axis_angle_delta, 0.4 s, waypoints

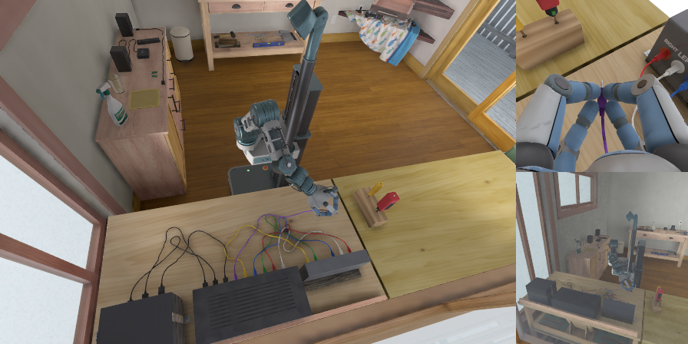R -127 604 147, -65 40 -64, 76 36 -55, 16, tips 0 -16 156, 15 0 155, 0 19 156, -19 0 156. Base. Camera 362 961 1083, -18 -54 -82, -97 23 7

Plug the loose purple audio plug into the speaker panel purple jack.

position: 4.0 6.5 -0.3; rotation: 0.00 -0.01 -1.00 28.5; gripper: 0.0; thumb: 0.0 0.0 0.0; index: -0.1 0.0 0.0; middle: 0.0 -0.5 -0.2; ring: 0.5 0.0 -0.2
base: 0.0 0.0 0.0
